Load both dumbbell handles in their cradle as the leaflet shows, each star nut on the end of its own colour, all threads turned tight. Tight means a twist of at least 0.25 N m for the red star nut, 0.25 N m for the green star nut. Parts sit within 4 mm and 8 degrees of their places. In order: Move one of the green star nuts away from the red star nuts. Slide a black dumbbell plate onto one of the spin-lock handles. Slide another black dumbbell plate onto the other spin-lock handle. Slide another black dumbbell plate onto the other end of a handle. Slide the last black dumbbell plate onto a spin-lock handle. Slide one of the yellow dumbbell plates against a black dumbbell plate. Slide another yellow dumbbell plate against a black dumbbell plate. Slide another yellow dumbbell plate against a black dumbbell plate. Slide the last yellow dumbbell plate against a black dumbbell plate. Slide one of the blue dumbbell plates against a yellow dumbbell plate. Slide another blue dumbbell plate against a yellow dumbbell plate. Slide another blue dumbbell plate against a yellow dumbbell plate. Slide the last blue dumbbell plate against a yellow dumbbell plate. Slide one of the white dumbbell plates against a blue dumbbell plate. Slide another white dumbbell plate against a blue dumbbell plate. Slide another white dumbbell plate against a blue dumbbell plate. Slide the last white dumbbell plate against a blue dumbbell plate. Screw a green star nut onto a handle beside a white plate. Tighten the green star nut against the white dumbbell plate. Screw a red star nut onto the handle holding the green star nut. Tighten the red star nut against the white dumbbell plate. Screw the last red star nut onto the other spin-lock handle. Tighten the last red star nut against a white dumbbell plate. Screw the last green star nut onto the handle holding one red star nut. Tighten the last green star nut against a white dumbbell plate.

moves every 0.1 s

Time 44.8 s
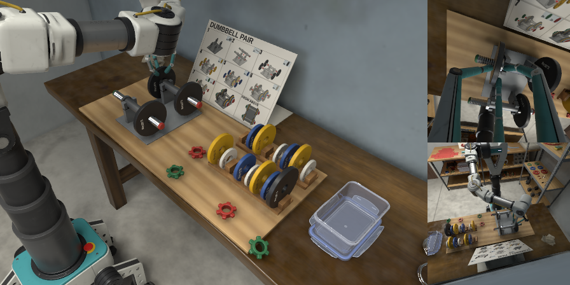C541 R446662537503600496553495415028t500478699i517510700m482511699e462587453

Rt500502500
hold
hold
R499489499
R499479499t500499500i501501500m500499500
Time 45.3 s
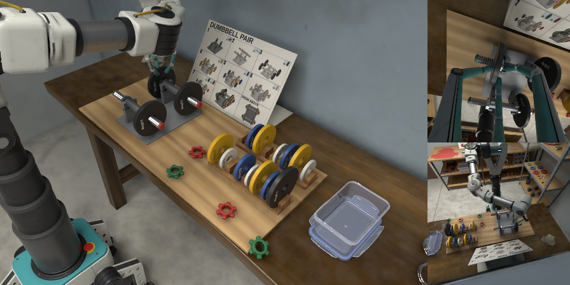C541 R446661537503600496553495415027t500480699i517510700m483510699e462587453

R501472497m499500500
R504473491
R514481479500499500500t500501500
R525489465500498500500
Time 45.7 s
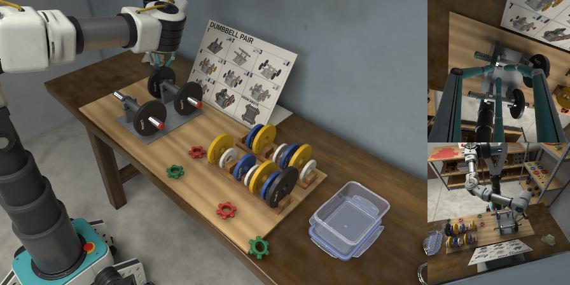C541 R448654534503600497553495415028t500479699i518510700m482510699e465583450

R536495450500498501500
R543498440500497501500
R548499433500497501500
R550499429500496501500
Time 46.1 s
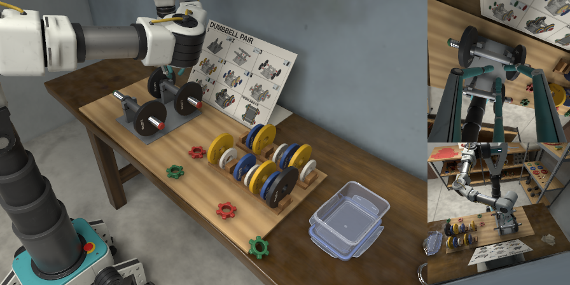C541 R463653516503600498556496417028t500480699i518510700m482510699e477584433

R551498427500496500500
R552498427500496500500
R552498427500496500500
R552499427500496501500
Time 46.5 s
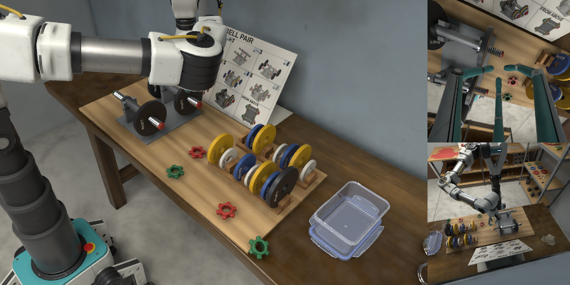C541 R480653493503600499559497420028t500480699i518510700m482510699e487583409

R552499427
R552499427500497501500
R552498427500496501500
R552498427500496500500
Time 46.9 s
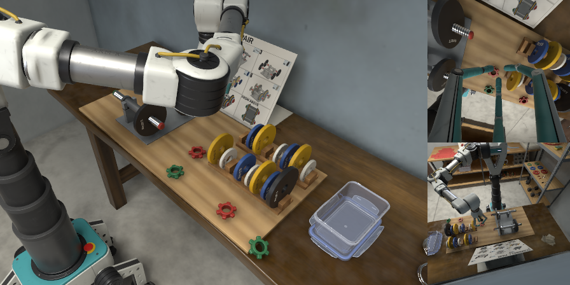C541 R497653470501600499562499422028t500480699i518510700m482510699e489581385

R552498427500496500500
R552498427500496500500
R552498427500496500500
R553499427500496500500
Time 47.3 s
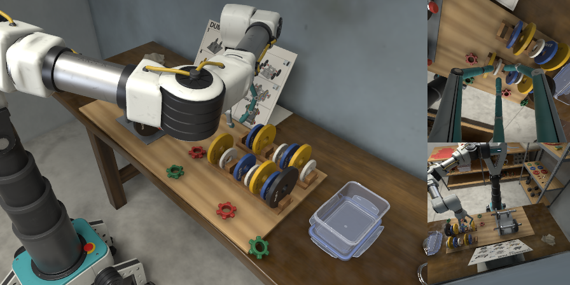C541 R514653448501600500566499425028t500480699i518510700m482510699e487578365

R553499427500497500500
R553498427500497500500
R551498428500497500500
R549498431500496500500
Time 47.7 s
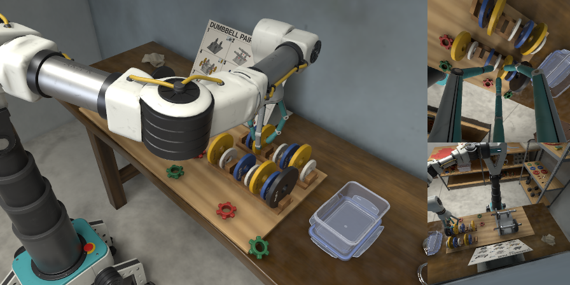C541 R531653425500600500568500427028t500480699i518510700m482510699e483574351

R545498437
R540499445500497500500
R529504459
R518508473
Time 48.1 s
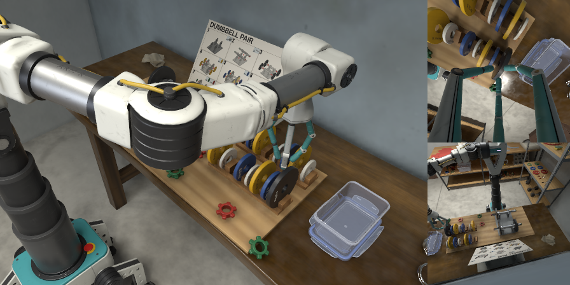C541 R544654409500600500571501429028t500480699i518510700m482510699e481573345

R508508486
hold
R500501498
hold
hold
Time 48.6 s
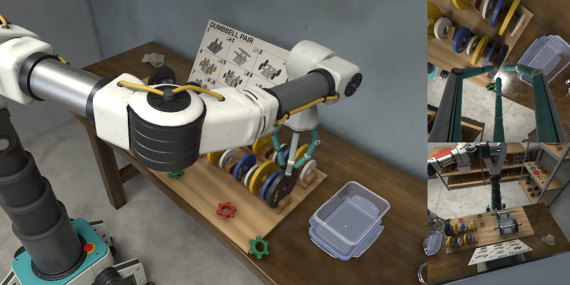C541 R546656406500600500571500429028t500480699i518510700m482510699e480573345

hold
hold
hold
R498498501
R498497501
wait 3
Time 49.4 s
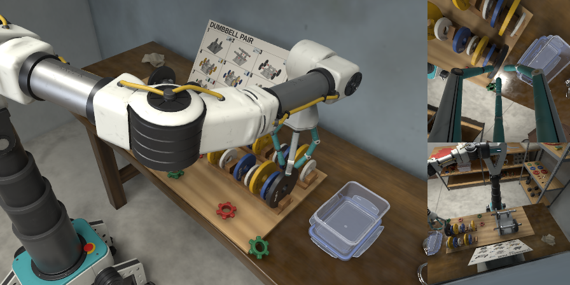C541 R546656406500600500571500429028t500480699i518510700m482510699e481573345

hold
R498507500
R498517500500499500500t500503500i497498500m502499500
R498525499t500505500i495497500m504498500
R499526499t500505500i495497500m504498500
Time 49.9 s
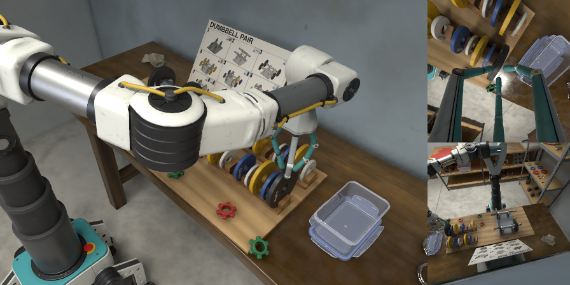C541 R546660406500600500571500430023t500483700i515509700m484509699e481574345

R499518499t500501500i495497500m504498500
R499510499t500499500i495497500m504498500
R499503500i495497499m504497500
Ri495496499m504497500
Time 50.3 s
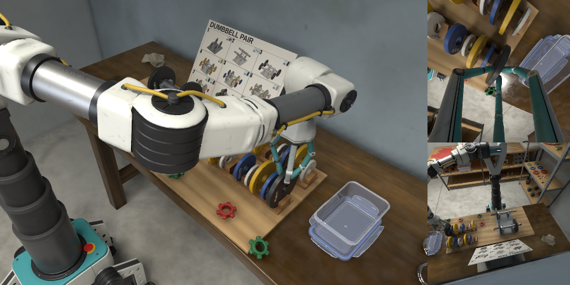C541 R546665406500600500571500430015t500481700i510506700m489506699e481576346

Ri495497499m504497500
Ri496497500m504497500
Ri496497500m499500500
Ri496496500m499500500
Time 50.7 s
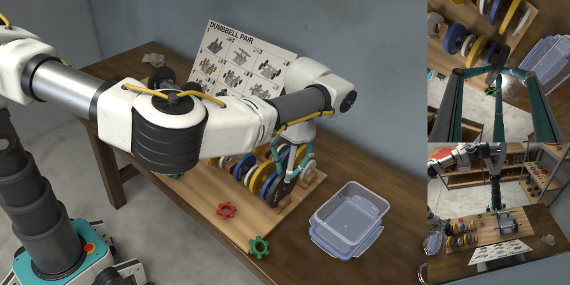C541 R546665406500600500571500430011t500481700i506505700m492505700e481576346

Rt500516494i483489491m519489491
Rt500531487i466479478m537479479
Rt500542480i455472466m546473468
Rt500540481i457472468
Ri457472468
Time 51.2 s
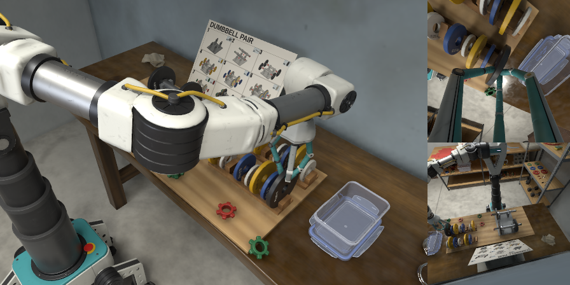C541 R546665406500600500571500430004t500484698i502504699m497504698e481576346

hold
Ri457472468
R499496500
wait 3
R498494500
R498490500
R498478500
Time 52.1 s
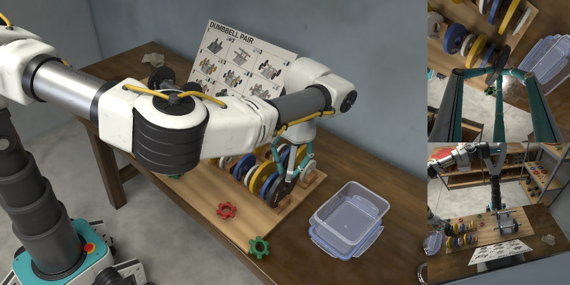C541 R546665406500600500571500430004t500484698i502504699m497504698e481576346

R498463500
R498444501
R496431502
R491421506
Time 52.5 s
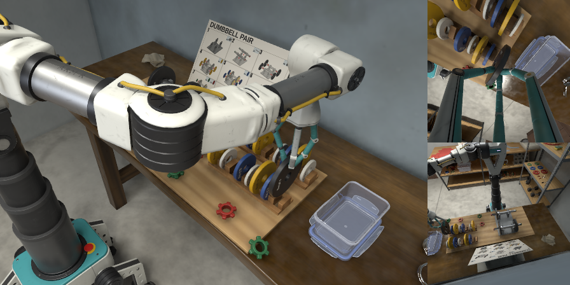C541 R546650406500600500571500430004t500484698i502504699m497504698e480573344

R485420512
R473428521
R463441530
R453458539e503492505
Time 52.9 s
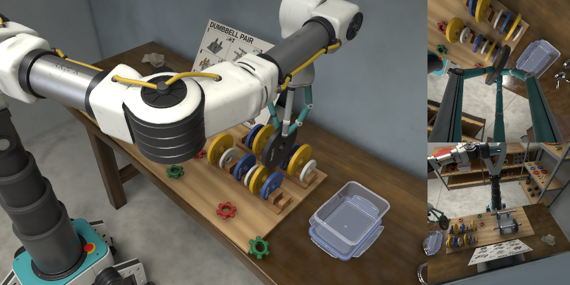C541 R538630413500600500571500430004t500484698i503504699m497504698e481568344

R447472544
R443484547
R441490549
R440494549
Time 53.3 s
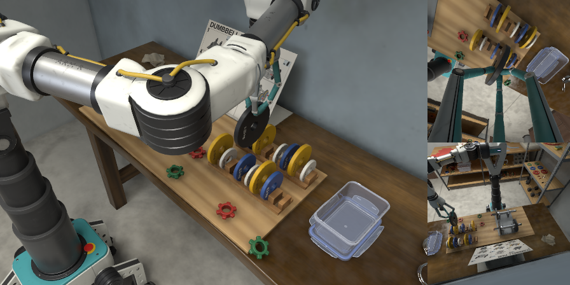C541 R521626427501600500571499430004t500484698i503504699m497504698e482567347

R441494549
R440495549
R441495549
R440495549
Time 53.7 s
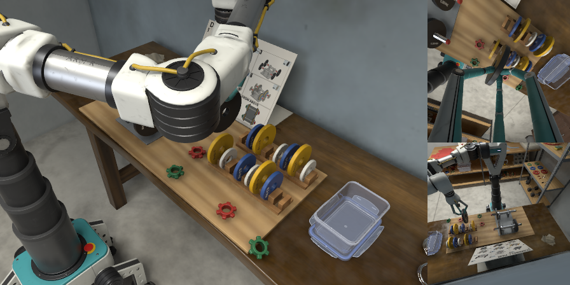C541 R503626443501600500571499430004t500484698i503504699m497504698e485569356

R441495549e511506536
R440495549e511505542
R441494549e510504545
R441494549e509505548
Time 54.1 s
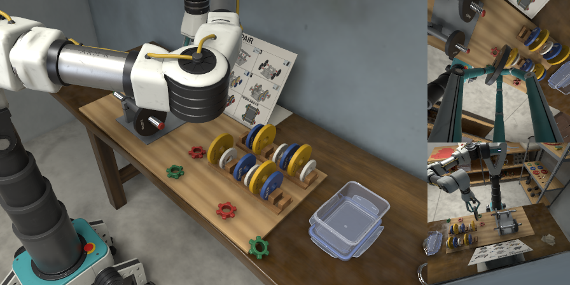C541 R485626458500600500571499430004t500484698i503504699m497504698e489571370

R441494549e507505551
R440495548e504505555
R440495548e502502556
R441494549e499493559
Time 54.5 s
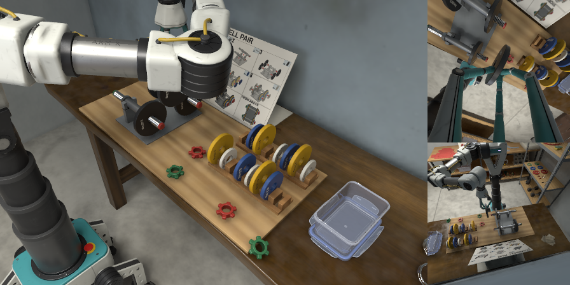C541 R467626473500600500571499430004t500484698i503504699m497504698e491573388

R441495549e497491558
R441495549e493492561
R441495548e489496562
R441495548e485499563
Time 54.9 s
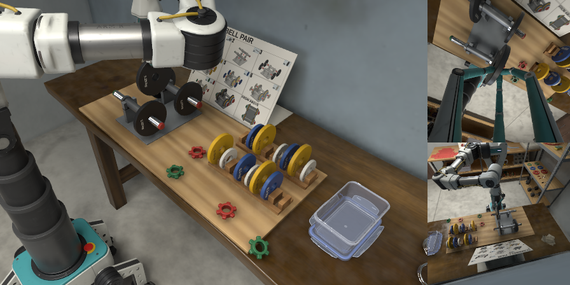C541 R449626488500600499571499430004t500484698i503504699m497504698e488571409

R441495548e482491562
R441495548e479485560
R441495548e474485561
R442494549e470489560
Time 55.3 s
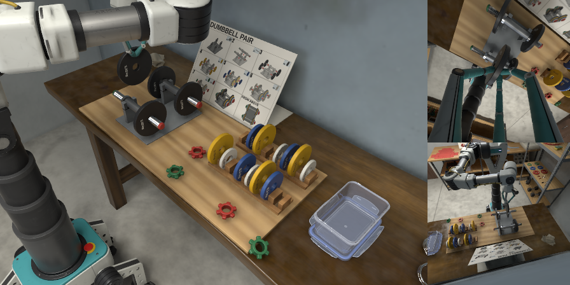C541 R431626504500600499571499430004t500484698i503504699m497504698e481567430

R441495549e466493559
R442497549e463496556
R442501548e460499553
R444511545e460505547
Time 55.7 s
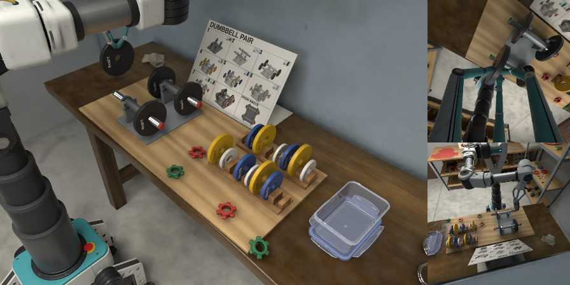C541 R413627519500600499571499430004t500484698i503504699m497504698e469566449

R449523541e460512542
R458539533e466521532
R469551525e473529522
R481561514e483533511
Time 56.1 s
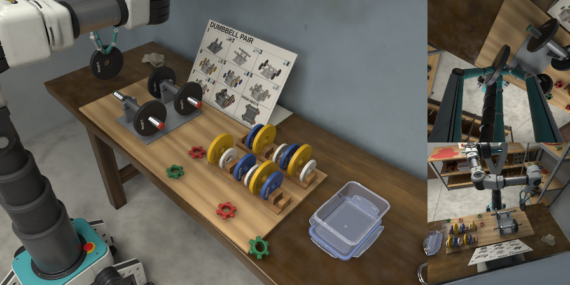C541 R400640530500600499571499430004t500484698i503504699m497504698e457571461

R490564506e490534503
R495557501e494530499
R498544500e496524498
R498525499e498515498
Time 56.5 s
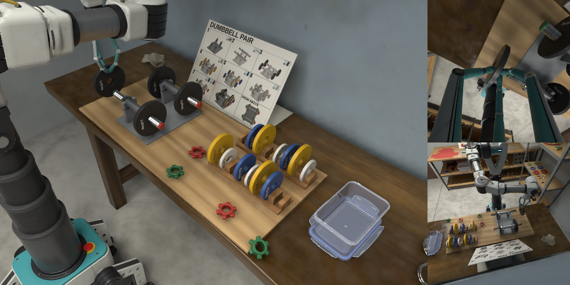C541 R398659531500600499571499430004t500484698i503504699m497504698e454581462

R499511499e500507498
R499501499e501502499
Re501500499
R499495499
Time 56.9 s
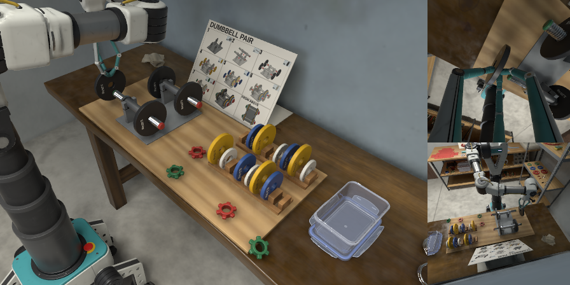C541 R399662531500600500571500430004t500484698i503504699m497504698e454583461

hold
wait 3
R499496499
hold
hold
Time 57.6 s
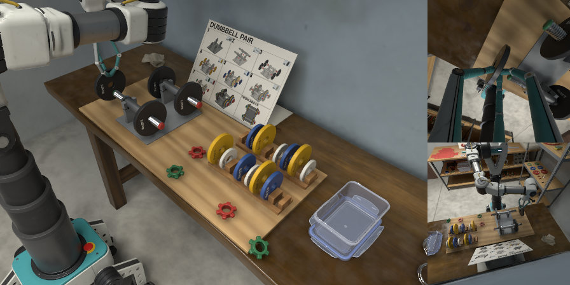C541 R399662531500600500571500430004t500484698i503504699m497504698e454583461

R501497490500501500500
R504498482499501499500
R507499474
R510498472498501498500
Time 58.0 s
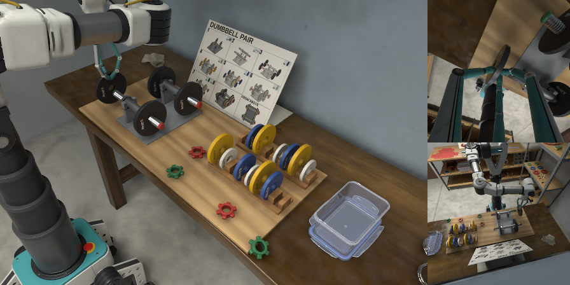C541 R400662526501600499571499429004t500484698i503504699m497504698e456584459

R511497476
R511496481
R510496485
R511495486
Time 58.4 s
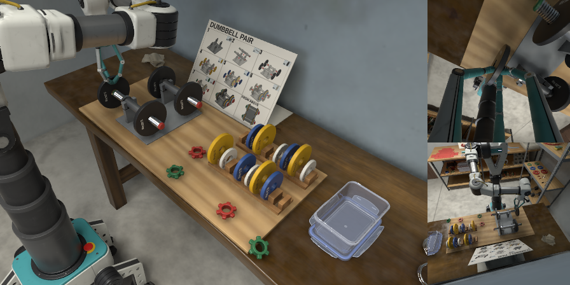C541 R404663520502600498570497429004t500484698i503504699m497504698e461584455

R514495483
R518495479
R521495476
R523495475
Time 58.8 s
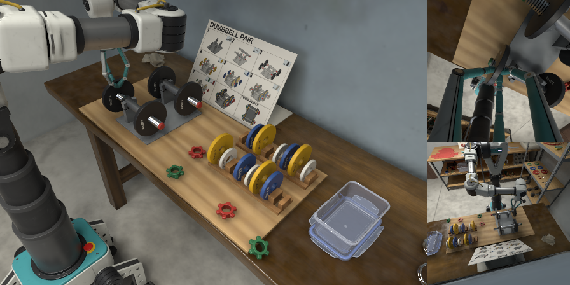C541 R410663513502600498570497429004t500484698i503504699m497504698e466583449

R522495476
R519499479t500530488i466478478m534479479
Rt500510497i488492494m512492495
R503498494t500499500i501500501m498500501
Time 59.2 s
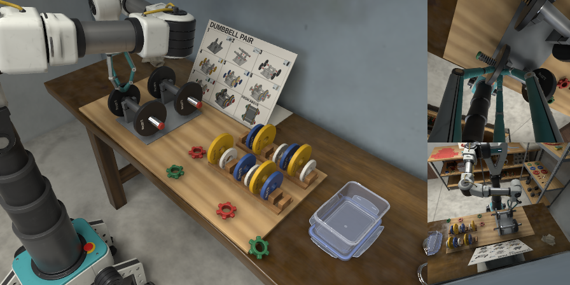C541 R416663508502600498570497429005t500482699i503504699m497504698e472583442

Rt500499500i501500500m498500500
Rt500500499i501501499m498501500
Rt500499499i502501499m498501499
Rt500496500i505502500m494503500
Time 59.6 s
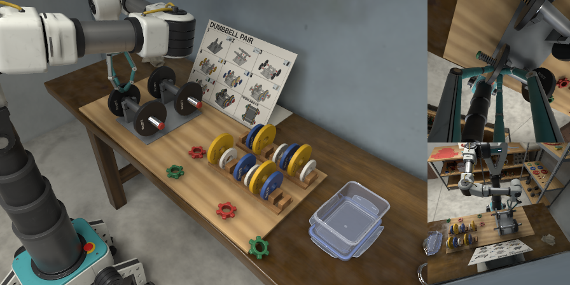C541 R416663507502600498570497429012t500480698i506506699m494506698e472583442

Rt500495501i510504500m491504501
Ri510504500m491503501
Rt500500501
Rt500502500
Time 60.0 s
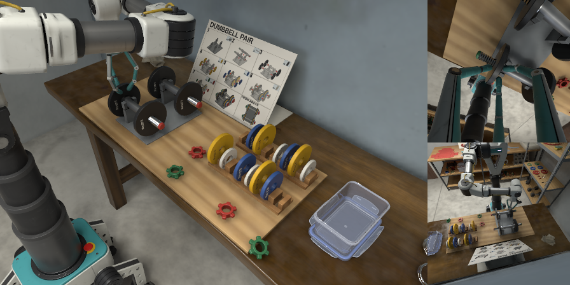C541 R416663507502600498570497429028t500476700i516510699m484509699e472583442

R499500501t500503500i501500500
Rt500504500
hold
hold
Rm499500501
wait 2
R499489500
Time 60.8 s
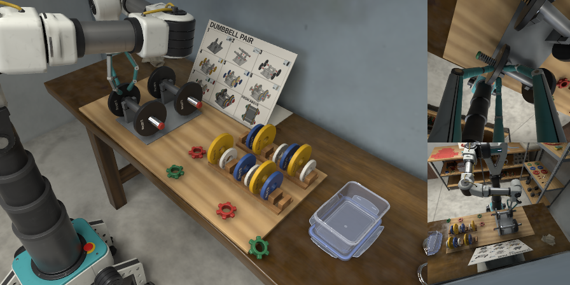C541 R416663508502600498570497429026t500480700i517510699m483510700e472583442

R499480500
R502476499
R507479496
R520487491
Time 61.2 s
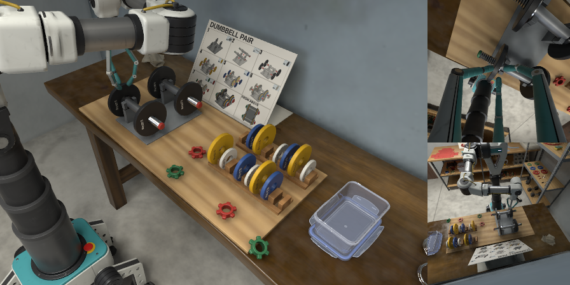C541 R417657507502600498570497429026t500480700i517510699m483510700e473580441

R533492485
R550497479
R564499473
R574500469
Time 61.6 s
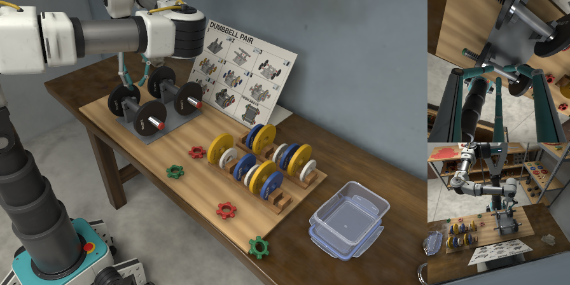C541 R431656502502600498570497429026t500480700i517510699m483510700e480578430

R578500467501499500500
R580500467
R581500466
R581500466500500500500
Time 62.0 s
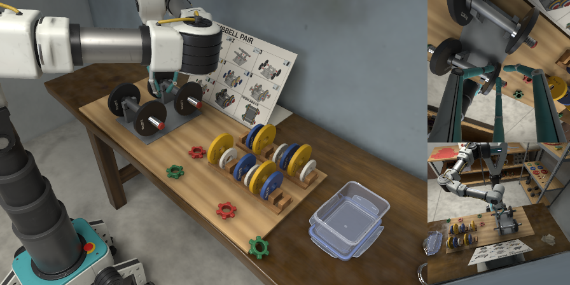C541 R456656492502600499571498429026t500480700i517510699m483510700e487577410

R581500466
R581499466
R581499466500500500500
R582499466
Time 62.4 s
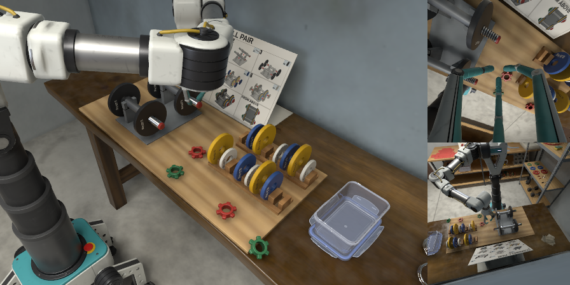C541 R482656482501600499571499429026t500480700i517510699m483510700e490575394

R582499466e501495466
R582500466501500500500e501493474
R581499466e500495479
R580499467
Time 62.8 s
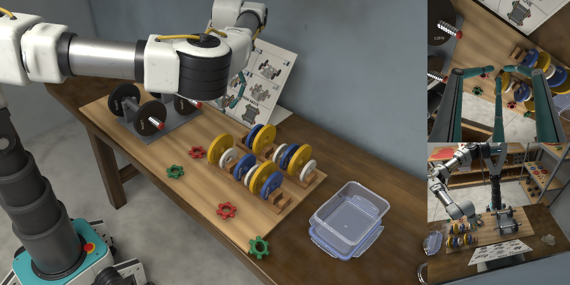C541 R509657472500600499571500429026t500480700i517510699m483510700e491573385

R577499468
R568501471
R558504475
R540509482
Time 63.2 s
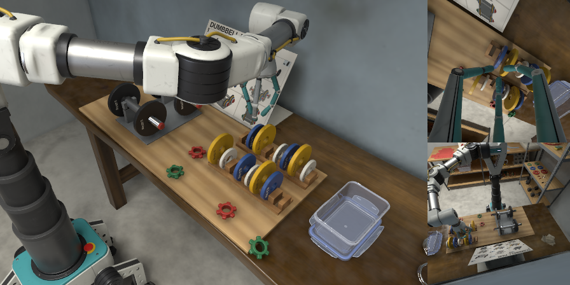C541 R532657463499600500571500429026t500480700i517510699m483510700e490574384

R525514489
R511513495
hold
hold
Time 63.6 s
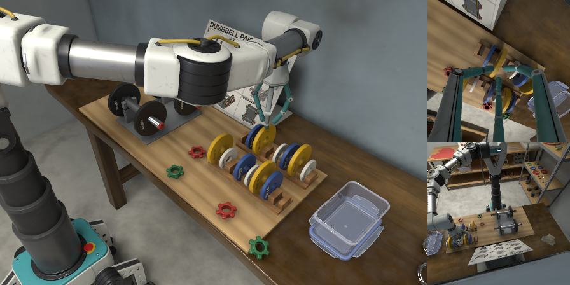C541 R539661460500600500571500429026t500480700i517510699m483510700e490575385

R499499499
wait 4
R498498500
R498497500
hold
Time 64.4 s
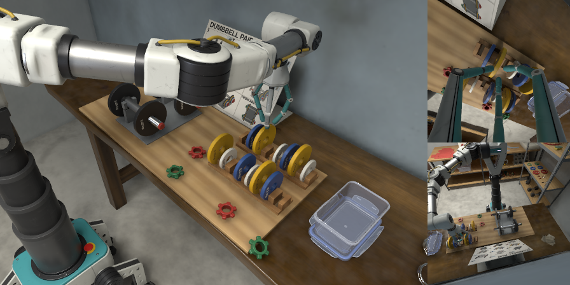C541 R539661460500600500571500429026t500480700i517510699m483510700e490575385

hold
hold
hold
R498507500
R498515500t500503500i498499500m503498500
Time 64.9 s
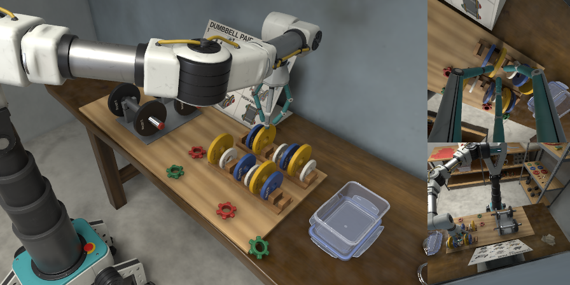C541 R539662460500600500571500429026t500481700i517510699m483510700e490575385

R498522500t500505500i496498500m505497500
R499523500t500505500m505497500
R498517500t500501500i496498500m505497500
Ri496498501m501499500
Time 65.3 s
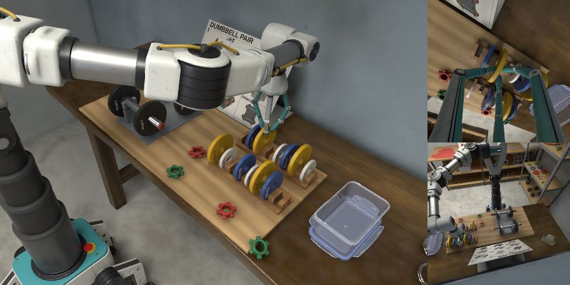C541 R539669460500600500571500429016t500484700i512508699m489507700e490578386

Ri497497500
Ri496497500
Ri499499500
Rt500511496i488493495m513492495
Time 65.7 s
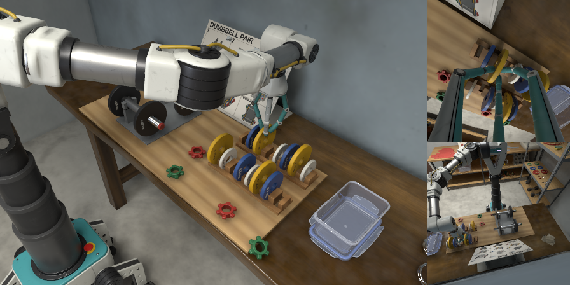C541 R539670460500600500571500429014t500483700i509506700m489506700e490579386

R499499500500500501500t500522492i476486488m526485488
Rt500529487i470480482m532481482
R499498500i474481485m526481485
Rt500528488i477480486m523480486
Rt500526490i478479486m527481484
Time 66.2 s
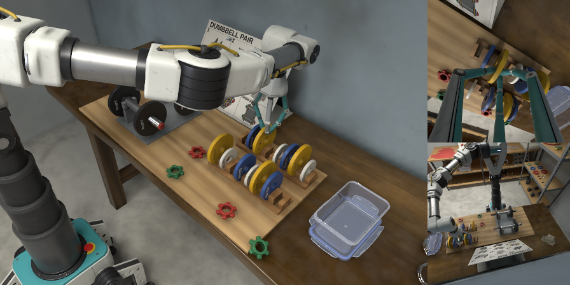C541 R539670460499600500571500429004t500486698i502505697m497505697e490579387

R498495500i474481484
R498491500
R498479500
R498464500t500527489
R498445501
